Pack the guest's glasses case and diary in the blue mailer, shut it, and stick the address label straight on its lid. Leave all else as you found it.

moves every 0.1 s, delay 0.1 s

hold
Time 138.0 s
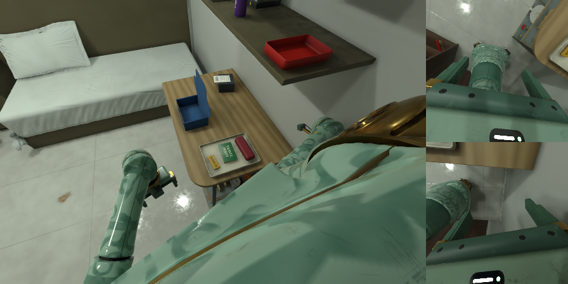C555 R600668345500600500580500560110e547611296 L455654304501600500580500559110e447608233

Le495499501
Le486498502
Le481497502
hold
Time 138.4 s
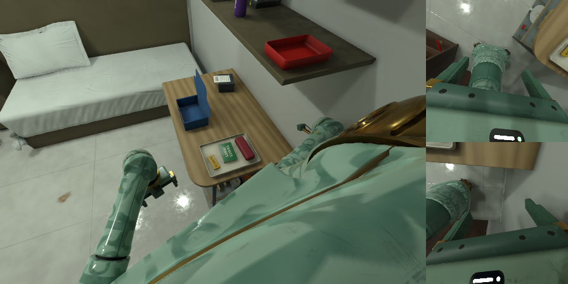C555 R600668345500600500580500560110e547611296 L455654304500600500580500559110e442608233

hold
hold
B501501499
B504503493
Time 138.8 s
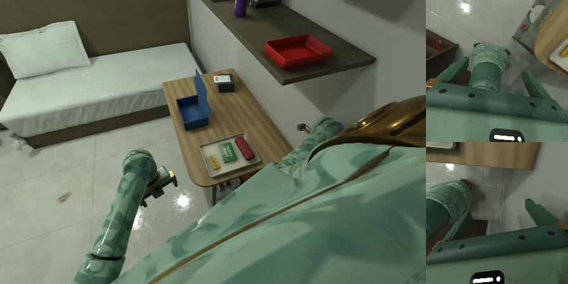C555 R600668345500600500580500560110e547611296 L455654304501600500580500559110e441607233

B509507484
B516511474
B522515465
B526519457
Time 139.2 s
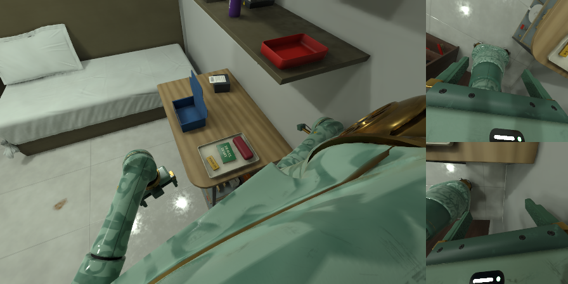C555 R600668345500600500580500560110e548611297 L455654304501600500580500559110e443607232

R499499500 B530521451
B532523447
B534524444
B534523445
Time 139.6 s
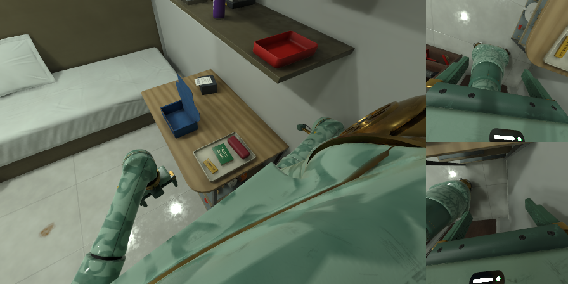C555 R600668345500600500580500560110e548611297 L455654304501600500580500559110e444607232

B533522447
B530521451
B526519457
B521515465
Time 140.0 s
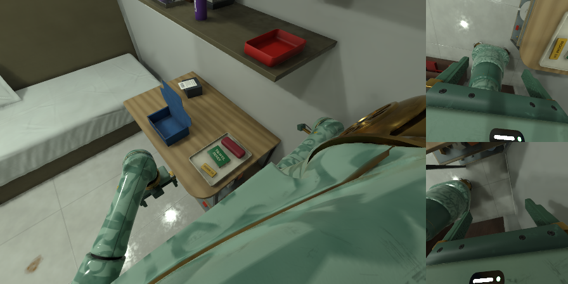C555 R600668345500600500580500560110e548611296 L455654304501600499580500559110e442607233

L501499499 B516511473
B510507483
hold
B502503497
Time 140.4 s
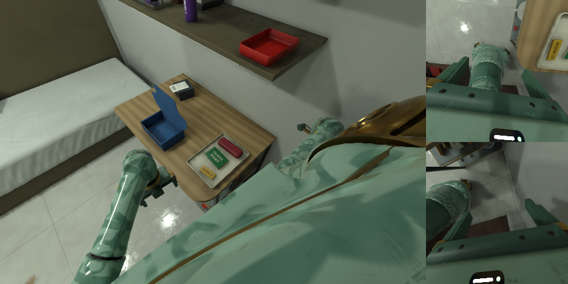C555 R601668345500600499580500560110e548611296 L455654304501600499580500559110e442607233

B503506494
B506510489
B509514485
B512518480
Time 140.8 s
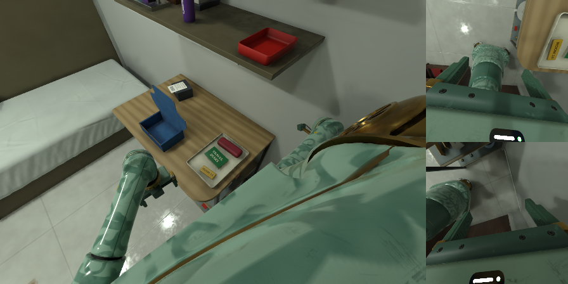C555 R600668345500600500580500560110e548611297 L455654304501600500580500559110e443607233

B515521476
B517524472
B519528468
B522532464
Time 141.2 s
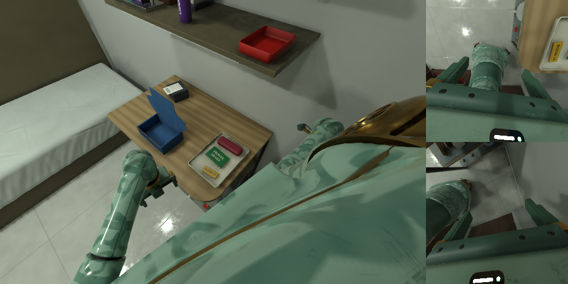C555 R600668345500600500580500560110e547611296 L455654304501600500580500559110e441607233

B524535460
B526537457
B529540454
B531543451
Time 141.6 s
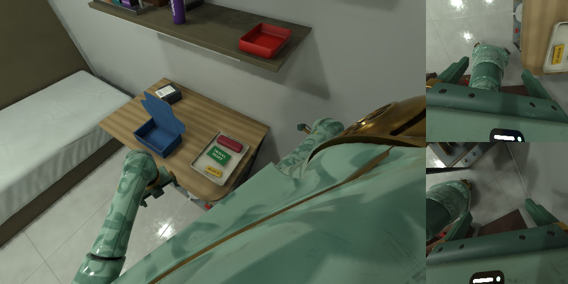C555 R600668345500600500580500560110e548611297 L455654304500600500580500559110e444607233

B532545448
B534547445
B535548444
B536550442
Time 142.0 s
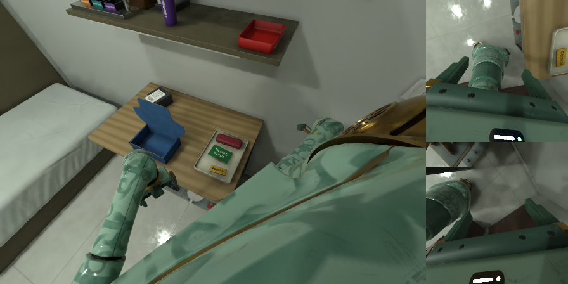C555 R600668345500600500580500560110e547611297 L455654304501600500580500559110e441607234

B538551440
B539552439
B539553438
B539554438
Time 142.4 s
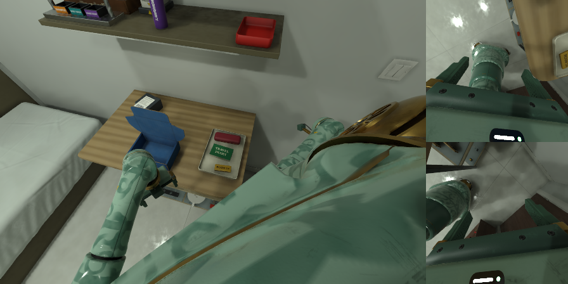C555 R600668345500600500580500560110e547611296 L455654304501600500580500559110e442607234

B539554437
B539554437
B539553438
B539553438
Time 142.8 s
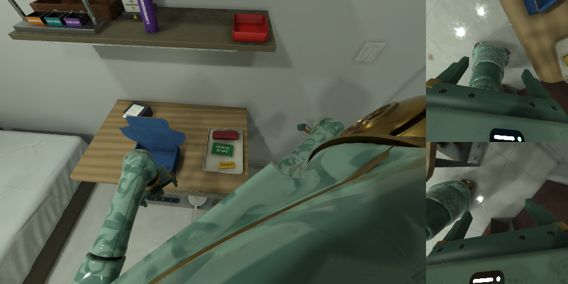C555 R600668345500600500580500560110e549611298 L455654304501600500580500559110e445607233

B538552439
B537551441
B536550443
B535548444
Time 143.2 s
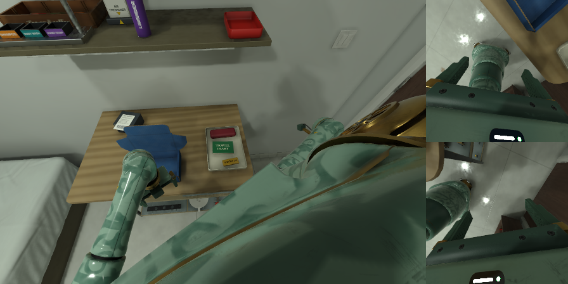C555 R600668345500600500580500560110e549611298 L455654304501600500580500559110e445607233

B533546447
B531544450
B530542452
B528539455
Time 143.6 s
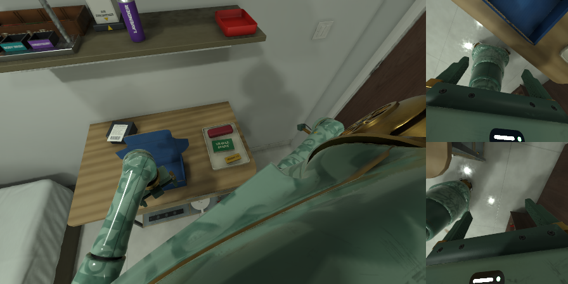C555 R600668345500600500580500560110e549611297 L455654304501600500580500559110e444607233

B526536458
B523533462
B521530466
B518527469
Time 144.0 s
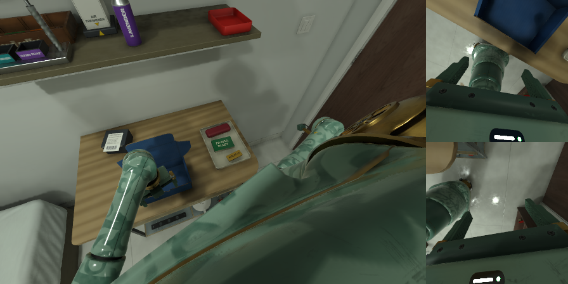C555 R600668345500600500580500560110e547611296 L455654304501600500580500559110e442607233

B516523473
B513520478
B511516482
B508512486
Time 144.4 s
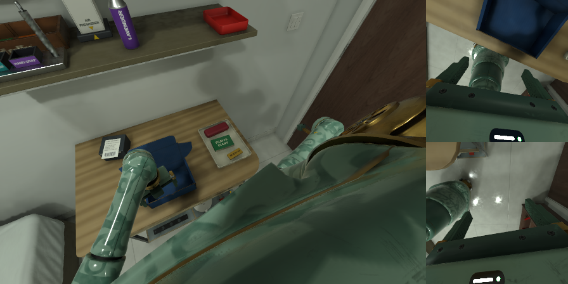C555 R600668345500600500580500560110e548611296 L455654304501600500580500559110e442607233

B506508491
B503504496
hold
hold
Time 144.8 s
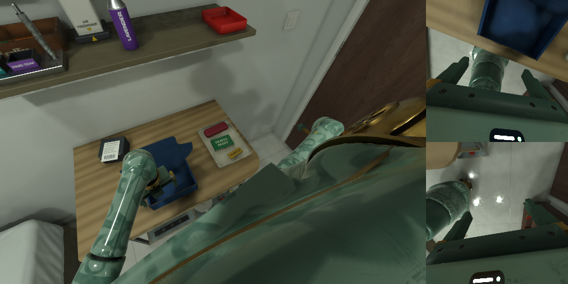C555 R600668345500600500580500560110e547611296 L455654304501600500580500559110e442607233

hold
hold
hold
R500499500 L500499500
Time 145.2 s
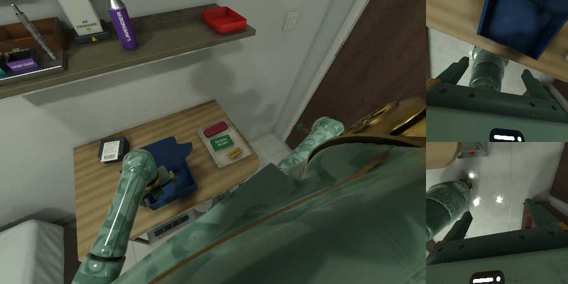C555 R600668345500600500580500560110e547611296 L455654304501600500580500559110e442607233

Re501506499 Le502506501
Re501512499 Le504512501
Re502517498 Le505516502
Re503517498 Le506516502
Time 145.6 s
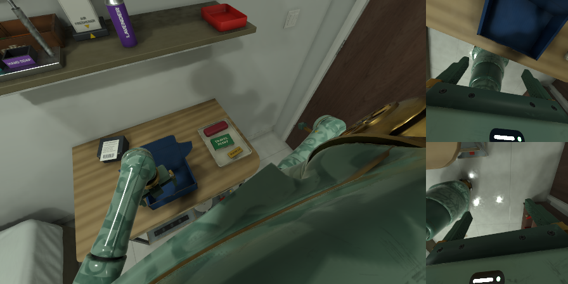C555 R600664345500600500580500560110e548612296 L455650304501600500581500559110e443608234

Re503516499 Le506515502
Re502512499 L500500499e505511502
R500500500 Le503506501
L500500500
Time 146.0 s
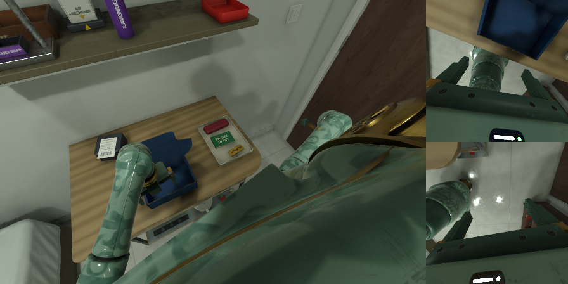C555 R601659345500600500580500560110e549612295 L455645303501600500581500559110e445608234

hold
hold
R503497501499498498500 L498501499500502500493
R520483509496486487500 L487502498500510500500
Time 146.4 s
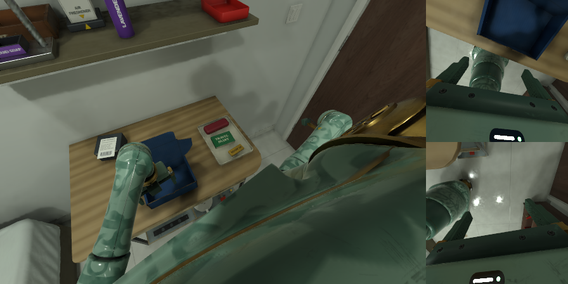C555 R602658345503600498578498562110e549612295 L455645303501600500582500557103e445608234

R538466518493473476500 L474504496500519500491
R544455524490467470500 L463507495500526500500
R541451526488467468497e527496504 L458508495500529500491
R535447527486468468500e526495503 L456508495500531500500
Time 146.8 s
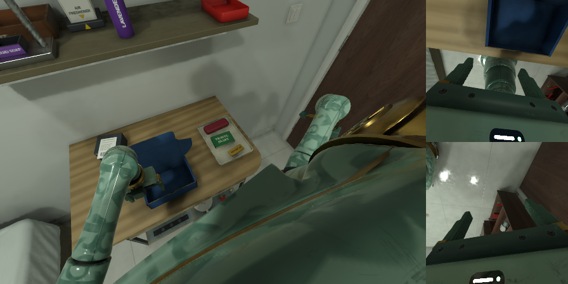C555 R618642354541591495543486589107e560610297 L441648302501600500596500528085e432606231

R529444528485470467500e524495504 L456507494500532500490
R522441530484471466500 L457507494500532500500
R515440531483472466500 L457507494500532500491
R507439532482474465500 L456507494500532501500
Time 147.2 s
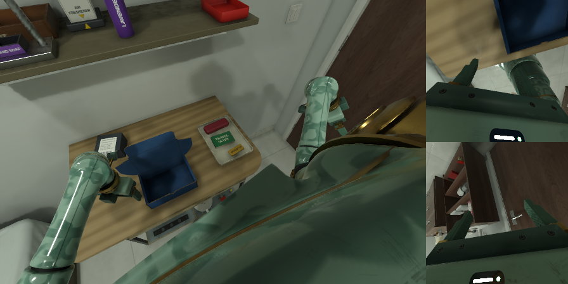C555 R627617367580560502497500600107e569608299 L423651299501600499598499482066e418602228

R499439532481476465497 L456507494500532500490
R490440532481478464500e519492502 L457508495500532500500
R482442532481479463500 L457508495500532500491
R473445532481480461500 L457507494501532501500
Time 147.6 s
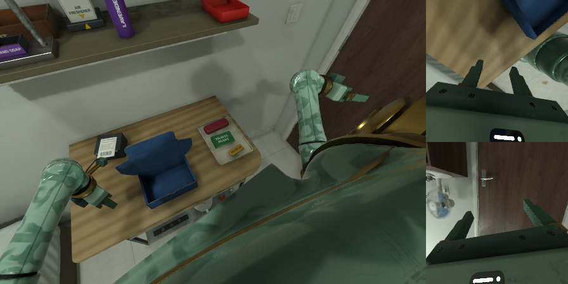C555 R622590382596511524474542587104e576605300 L402655297501600499576499435047e408597225

R465449530481481461500 L458507494501531501493
R456454528481483460500 L462506495500528500500
R449459526482484459497 L469505496500523500500
R442467524483485458500 L482503498500514500500
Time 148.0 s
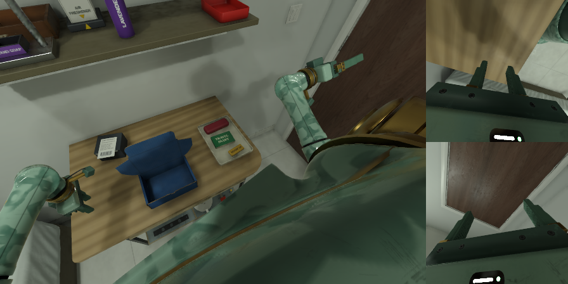C555 R606573393584472546487572568101e582602300 L389657295501600500550499413040e403593225

R436474520484486457500e521489500
R431482515486487457500e521488501 L500499499
R428490511488487456500
R425500506489488456500
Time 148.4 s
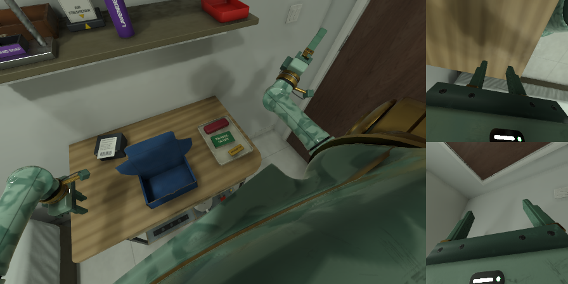C555 R573565400539441570531581551101e590598300 L387657295501600500546500411040e402592225

R423509501490488455497
R423518496492488455500
R424526491493487454500
R428536486494486454500e517481507
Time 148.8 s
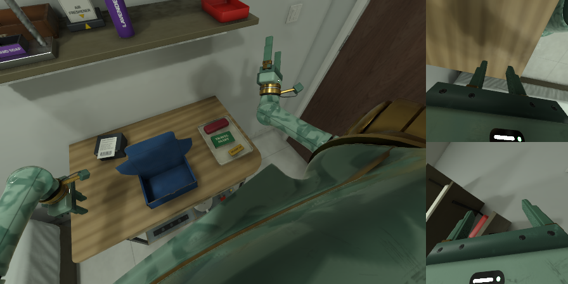C555 R545572399493440579565558550098e596593301 L387657295500600500546500411040e402592225

R432544482495486455500e516480510
R438552480496485455500
R445557478496485455497
R454563479495485455500
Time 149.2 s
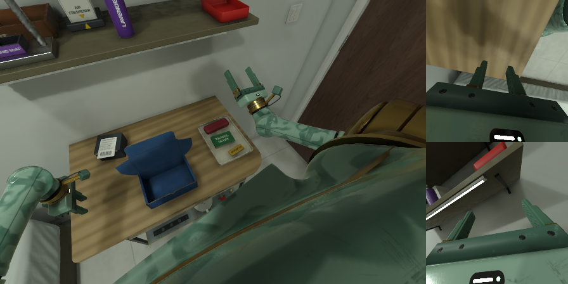C555 R518593390444466576577513562095e601586305 L387657295500600500546500411040e402592225

R464566480493485456500
R478561482492486460500
R489556483492488465500
R494551484493489469500
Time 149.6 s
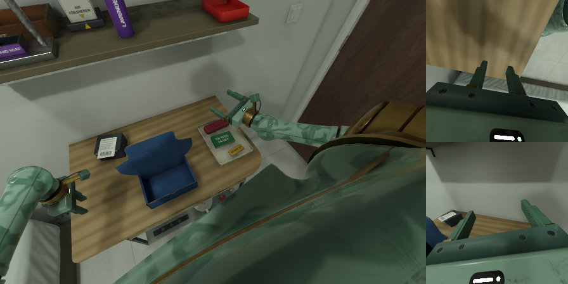C555 R508619382424512564560479577095e602583307 L387657295500600500546500411040e402592225

R501545484494490472500
R508541484495491474500e485531467
R513541485495492474497e490516483
R519546483494490470500
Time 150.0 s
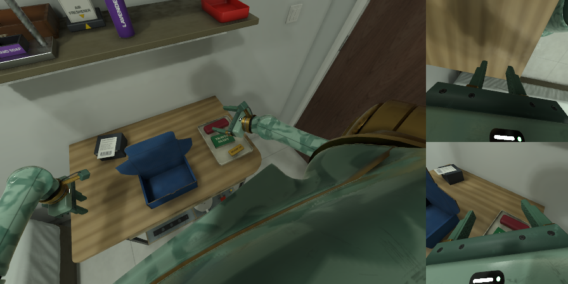C555 R510637376427546551538465586095e597594297 L387657295500600500546500411040e402592225

R531554479493488462500
R540556484492487457500 L500500500
R543551495491488457500e490494528
R534541509489487460500e474499538
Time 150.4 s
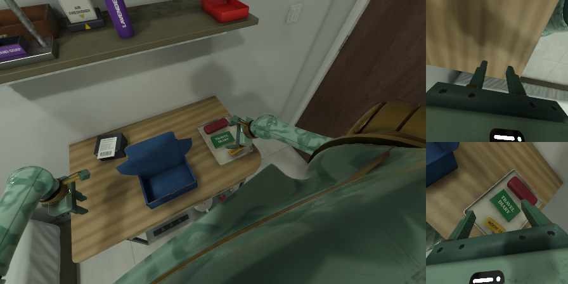C555 R524659370458585533501464593092e596591303 L387657295500600500546500411040e402592225

R519529521486487464500e455504546
R501517527487488472500
R486508525490490484500
R479503522492491491500
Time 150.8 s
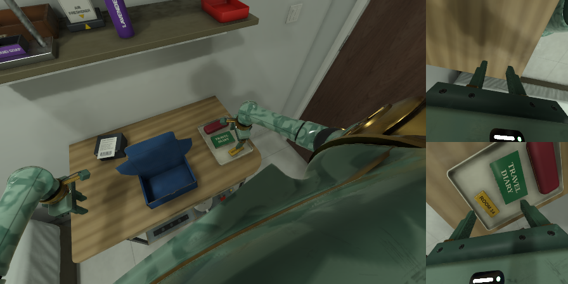C555 R526669380491599510472488595092e577593319 L387657295500600500546499411040e402592225

R478502522494492494497
R477503523494493495500
R477504523494493495500
R483502517496495496500
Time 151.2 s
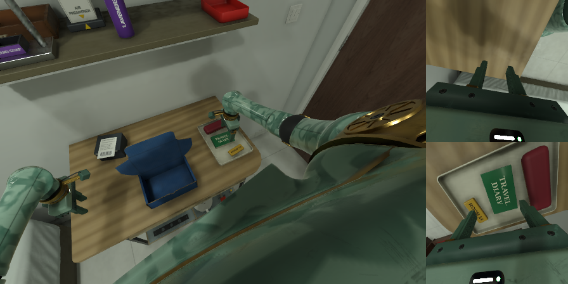C555 R517670390498600500461499592089e554590330 L387657295500600500546500411040e402592225

R492500507499497498500
hold
hold
R500500500
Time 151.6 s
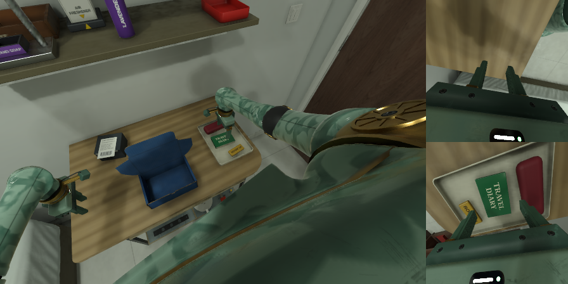C555 R516671391500600500460500592089e548588332 L387657295500600500546500411040e402592225

hold
R499499500
hold
Re503504500 Le500505498
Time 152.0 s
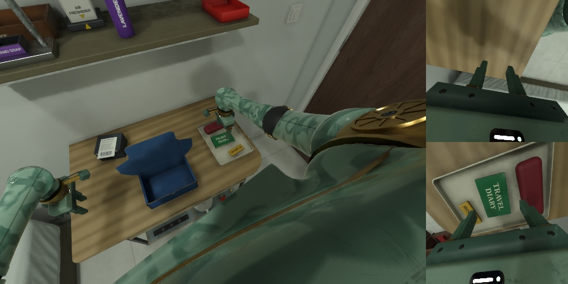C555 R516670391500600500460500592089e548588332 L387657295500600500546500411040e402592225

Re506508500 L500499500e499508498
Re508510500 L500499500e497509498
Re508511501 L500498500e496509498
Re509513501 Le495511497
